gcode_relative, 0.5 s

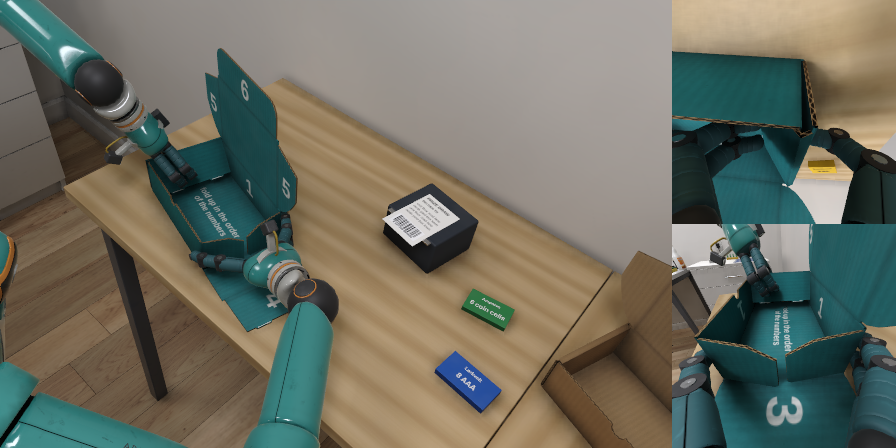R 509 -36 39, 10 95 -31, 100 -10 1, 126, tips 0 -85 140, 12 82 143, -12 80 144. L 510 178 37, 45 -11 -89, 12 99 -7, 40, tips 0 29 129, 12 -29 130, -12 -28 131. Base. Camera 168 -622 768, 48 51 -71, 78 -62 8

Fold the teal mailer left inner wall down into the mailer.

T1 M100 (thumb) 0.0 2.1 0.9
T1 M100 (index) 0.0 -3.5 1.4
T1 M100 (middle) 0.0 -1.3 0.1
T2 G91 G1 X-0.4 Y-0.4 Z1.3 A0.0 B0.0 C0.0 S39.3
T2 M100 (index) 0.0 0.9 -0.7
